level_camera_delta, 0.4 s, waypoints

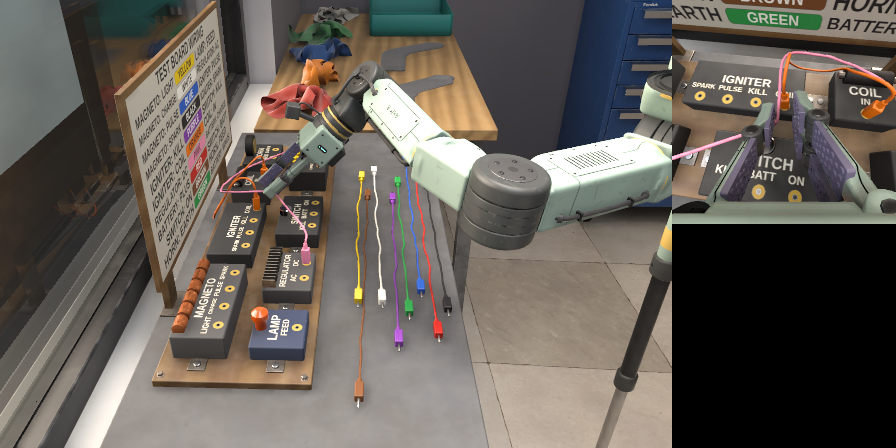R -120 505 958, -72 69 -8, -8 2 100, 18. Base. Camera 594, -1 52 85, 100 2 0

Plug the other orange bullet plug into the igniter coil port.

R534428456503523506503 B500500500
